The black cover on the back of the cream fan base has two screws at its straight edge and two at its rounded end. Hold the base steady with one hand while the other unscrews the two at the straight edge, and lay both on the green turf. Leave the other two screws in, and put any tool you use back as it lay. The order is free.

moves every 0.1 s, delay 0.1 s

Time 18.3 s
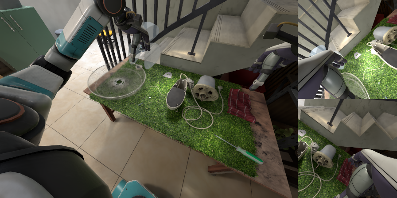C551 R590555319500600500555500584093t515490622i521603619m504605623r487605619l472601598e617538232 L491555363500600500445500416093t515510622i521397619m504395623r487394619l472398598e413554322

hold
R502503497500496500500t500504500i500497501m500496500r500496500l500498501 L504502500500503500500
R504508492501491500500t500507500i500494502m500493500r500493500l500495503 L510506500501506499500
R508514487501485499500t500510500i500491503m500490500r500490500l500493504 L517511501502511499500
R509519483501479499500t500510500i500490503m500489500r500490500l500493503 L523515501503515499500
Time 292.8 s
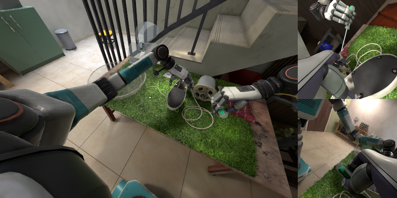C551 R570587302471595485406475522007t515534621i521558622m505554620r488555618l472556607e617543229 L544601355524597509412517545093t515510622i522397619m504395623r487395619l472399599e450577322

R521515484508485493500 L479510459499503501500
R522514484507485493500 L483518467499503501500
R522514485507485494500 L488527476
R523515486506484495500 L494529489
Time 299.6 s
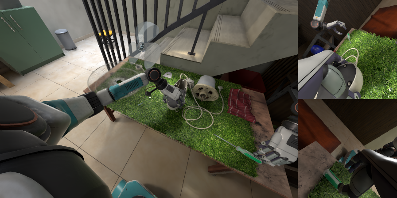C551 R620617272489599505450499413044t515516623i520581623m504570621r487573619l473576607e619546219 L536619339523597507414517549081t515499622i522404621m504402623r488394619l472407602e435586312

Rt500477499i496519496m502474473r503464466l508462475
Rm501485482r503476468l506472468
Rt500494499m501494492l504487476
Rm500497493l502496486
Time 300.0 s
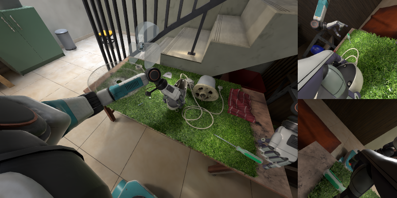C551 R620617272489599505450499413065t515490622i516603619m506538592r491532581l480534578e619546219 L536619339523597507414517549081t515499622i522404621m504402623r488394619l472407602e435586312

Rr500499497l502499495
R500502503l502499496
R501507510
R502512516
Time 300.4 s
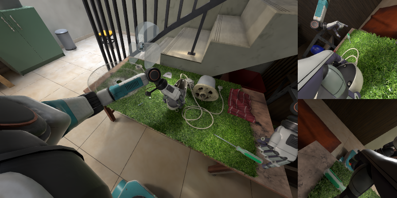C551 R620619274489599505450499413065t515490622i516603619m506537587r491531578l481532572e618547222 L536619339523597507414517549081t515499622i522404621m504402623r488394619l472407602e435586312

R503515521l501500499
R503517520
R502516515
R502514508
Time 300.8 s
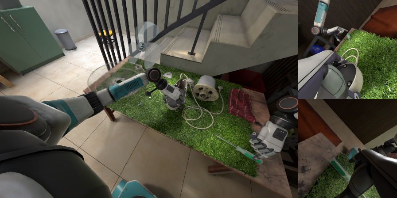C551 R621625281488599505450498413065t515490622i516603619m506537587r491531578l481532571e615550231 L536619338523597507414517549081t515499622i522404621m504402623r488394619l472407602e435586312

R502512504 Lt498479499i499507501r501505502
R502508503
R503503504
R503500505
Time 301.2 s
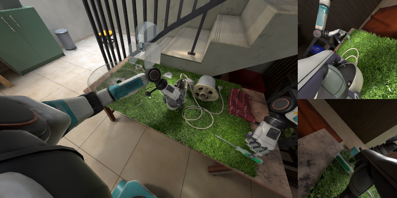C551 R622629283488599505450499413065t515490622i516603619m506537587r491531578l481532571e611553236 L535619339523597507414517549081t515499622i522404621m504402623r488394619l472407602e435586312

R503498505
R504497504
R504497505
R504497505
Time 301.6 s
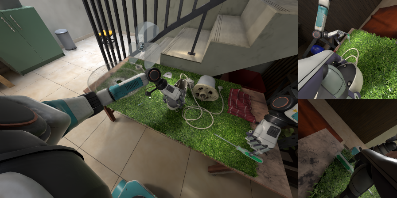C551 R624629285488599505450499413065t515490622i516603619m506537587r491531578l481532571e610553238 L535619339523597507414517549081t515499622i522404621m504401623r488394619l472407602e435586312

R503498505
R503499503
hold
hold
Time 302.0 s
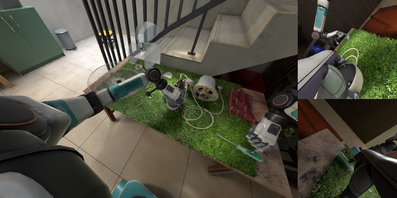C551 R625628287489599505450499413065t515490622i516603619m506537587r491531578l481532571e608552241 L536619338523597507414517549081t515499622i521404621m504401623r488394619l472407602e435586312

hold
hold
R499500498
R499501497
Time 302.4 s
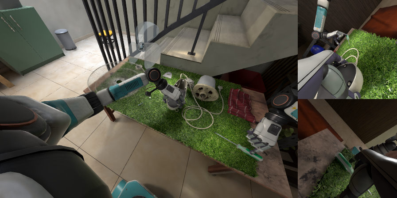C551 R625628287489599505450499413065t515490622i516603619m506537587r491531578l481532571e609552241 L536619338523597507414517549081t515499622i521404621m504401623r488394619l472407602e435586312

R498502496
R498503498
R500502500
R502501502
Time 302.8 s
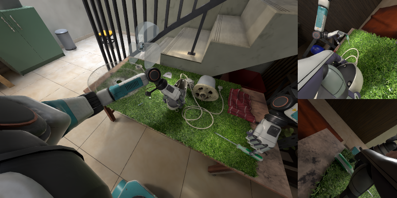C551 R624629286489599505450499413065t515490622i516603619m506537587r491531578l481532571e609553240 L535619339523597507414517549081t515499622i521404621m504401623r488394619l472407602e435586312

R503499503
R503497505
R503497505
R503497505
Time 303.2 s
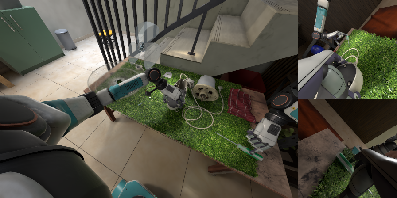C551 R626629287489599505450499413065t515490622i516603619m506537587r491531578l481532571e607553243 L536619339523597507414517549081t515499622i521404621m504401623r488394619l472407602e435586312

R503498505
R504499504
hold
Lm501507501r500505501
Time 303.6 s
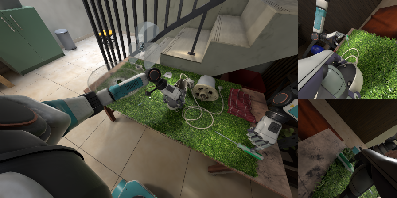C551 R627628289488599505450499413065t515490622i516603619m506537587r491531578l481532571e605553246 L536619338523597507414517549081t515499622i521404621m504401623r488394619l472407602e435586312

hold
hold
hold
hold
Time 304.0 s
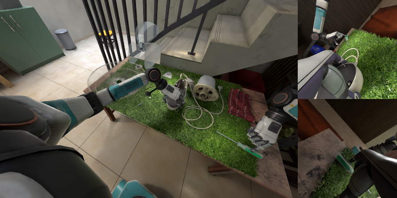C551 R627628289489599505450499413065t515490622i516603619m506537587r491531578l481532571e605553246 L535619339523597507414517548081t515499622i521404621m504401623r488394619l472407602e435586312

R500500500
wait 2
R499500500
R498501499
R498503497
R498503497
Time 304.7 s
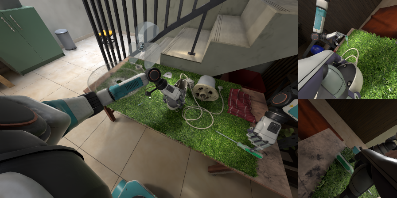C551 R627629289489599505450499413065t515490622i516603619m506537587r491531578l481532571e605553246 L535619338523597507414517549081t515499622i521404621m504401623r488394619l472407602e435586312

R500502500
R501500503
R502498504
R504497504 Li500506501r500506502
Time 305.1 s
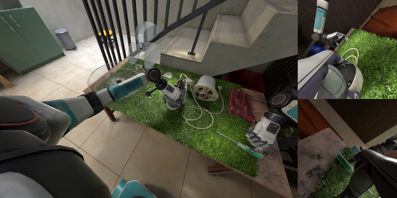C551 R627629289488599505450499413065t515490622i516603619m506537587r491531578l481532571e604553247 L535619339523597507414517549081t515499622i521404621m505401623r488394619l472407602e435586312

R504497505
R504498505
R504499505
R503499504t500502500i500499501
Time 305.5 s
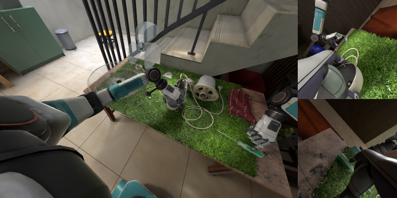C551 R629628291488599505450499413065t515490622i516603619m506537587r491531578l481532571e599554253 L535619339523597507414517549081t515499622i522404621m505401623r487394619l472407602e435586312

R500499500t500506500i500495502
R497500496t500509500i499493502
R495501492t500510500i499491503
R492501491t500509499i499491501
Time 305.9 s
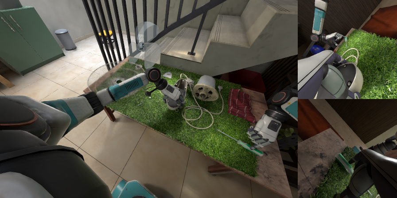C551 R628629290489599505450499413053t515499622i515596621m506537587r491531578l481532571e603553249 L535619339523597507414517549081t515499622i522404621m505401623r487394619l472407602e435586312

R492501489t500510493i500497500
R492501489t500511487i500505499
R492501489t500509487
R493501491t501509490
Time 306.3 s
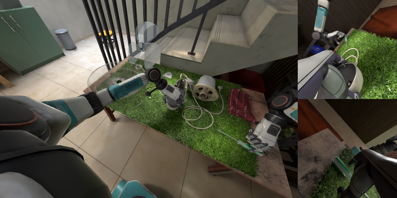C551 R624629285489599505450499413040t515512611i515597620m506537587r491531578l481532571e609553239 L535619339523597507414517549081t515499622i522404621m505401623r487394619l472407602e435586312

R494501492t501506495i501502499
R495501494t501505498
R497500496t500504498
Rt500503499i500495501
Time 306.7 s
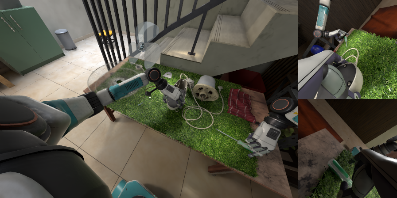C551 R622630283489599505450499413033t516519606i516599620m506537587r491531578l481532571e611553235 L535619339523597507414517549081t515499622i522404621m505401623r487394619l472407602e435586312

Rt501511497i501478503m500498497r500499497l501500497 Lm499507500r501506502
Rt501501499i500498500m500499500r500500499l501500500
Ri499502500m500500501
Ri499504499r500500501
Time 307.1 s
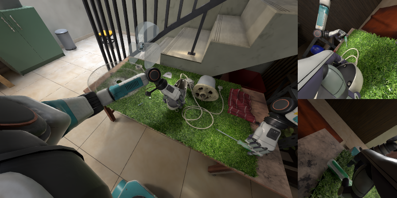C551 R622630283489599505450499413022t517525604i516589622m506535586r491531577l481532570e612553235 L535619339523597507414517549081t515499622i522404621m504402623r488394619l472407602e435586312

Ri499495494
Ri500491489
Ri501490484
Ri502490488
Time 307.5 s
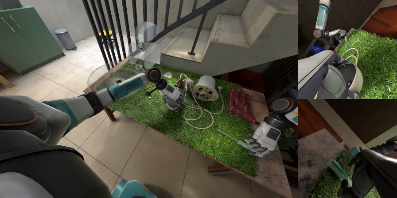C551 R622630283489599505450499413023t517522604i515584614m506536587r491531578l481532571e611553235 L535619339523597507414517549081t515499622i522404621m504402623r488394619l472407602e435586312

Rt500502500i501492497
Rt500513496i501487499m500499497r500499497l501500498
R500500500t499500500i500501499m501500500r500500499l501500500
R500504500i500500498m500501501
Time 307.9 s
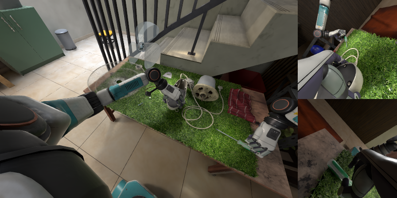C551 R622630283489599505450499413010t517529603i517571607m506535585r491531577l482532569e611553235 L535619339523597507414517549081t515499622i522404621m504402623r488394619l472407602e435586312

R500508500t500494502i500501499r500501501
R499510500t500497501i500499500
R499510501
R500509500t500499500
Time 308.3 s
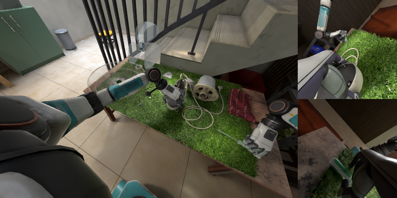C551 R622633283488599505450499413017t517523605i517573606m506537587r491532578l482532570e610554236 L535619339523597507414517549081t515499622i522404621m504402623r488394619l472407602e435586312

R500507500
R500505500
hold
hold
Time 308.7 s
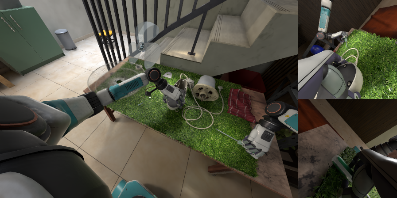C551 R622636283489599505450499413018t517522605i517574606m506537587r491532578l482532570e609556238 L535619339523597507414517549081t515499622i522404621m504402623r488394619l472407602e435586312

Rt500501500i500499500
Rt501504500i501495500
Rt501505500
Ri501494499
Ri500495499
Rt500502499i500495499 Lt499479500i499505501r501506502
